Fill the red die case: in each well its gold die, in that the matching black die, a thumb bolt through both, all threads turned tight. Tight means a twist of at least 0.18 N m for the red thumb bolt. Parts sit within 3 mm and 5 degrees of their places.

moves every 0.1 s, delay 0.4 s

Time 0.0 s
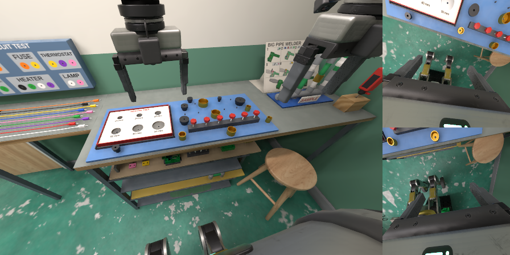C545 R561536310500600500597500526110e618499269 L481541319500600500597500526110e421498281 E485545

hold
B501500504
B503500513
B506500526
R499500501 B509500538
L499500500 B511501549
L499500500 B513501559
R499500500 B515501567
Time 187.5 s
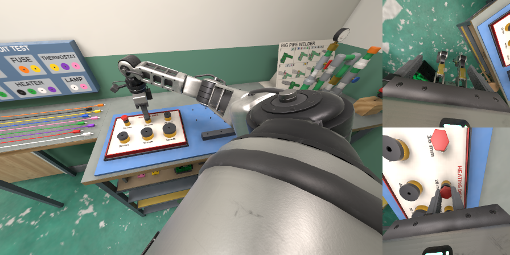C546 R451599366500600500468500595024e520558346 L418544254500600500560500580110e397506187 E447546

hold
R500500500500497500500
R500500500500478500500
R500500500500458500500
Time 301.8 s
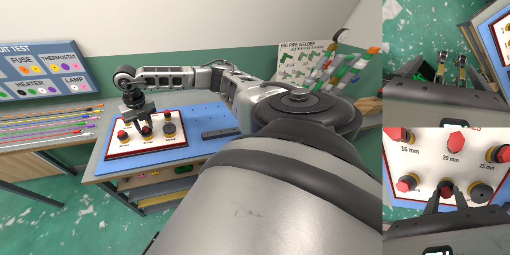C546 R456599343500600500569500572035e528547351 L418544254500600500560500580110e397506187 E447546

hold
R500500500500501500465
hold
hold
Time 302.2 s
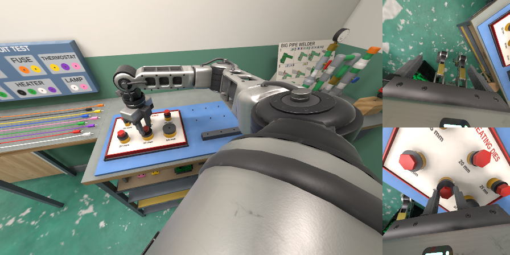C546 R456599343500600500538500593035e528547351 L418544254500600500560500580110e397506187 E447546

hold
R500500500500504500500
R500500500500522500500
R500500500500542500500
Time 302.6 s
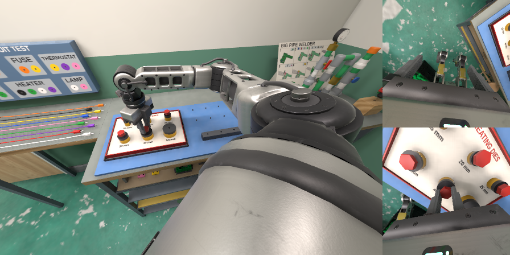C546 R456599343500600500538500593024e528547351 L418544254500600500560500580110e397506187 E447546

R500500500500551500500
R500500500500553500500
R500500500500553500500
R500500500500553500500e500500500
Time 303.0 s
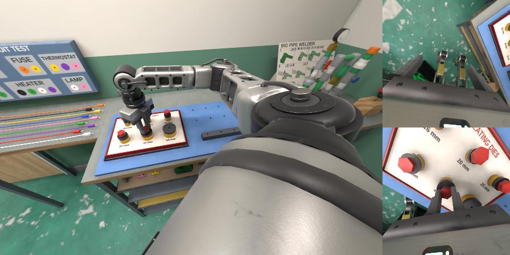C546 R456599343500600500551500586024e528547351 L418544254500600500560500580110e397506187 E447546

R500500500500554500500
R500500500500554500500
R500500500500553500500
R500500500500553500500
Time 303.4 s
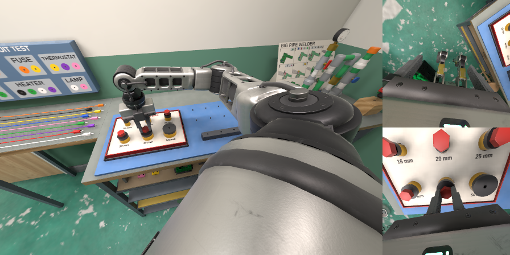C546 R456599343500600500599500515024e528549351 L418544254500600500560500580110e397506187 E447546

R500500500500553500500
R500500500500553500500
R500500500500554500500
R500500500500554500500
